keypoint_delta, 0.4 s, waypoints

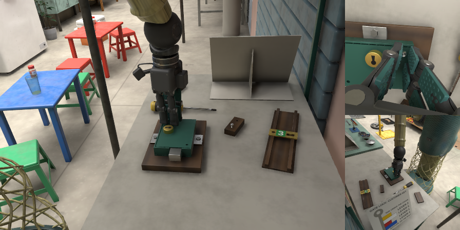R -37 415 680, -1 100 -1, 38 1 93, 12. Camera 1276, -4 52 85, 100 8 0

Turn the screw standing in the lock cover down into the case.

R500500507531500494467499510
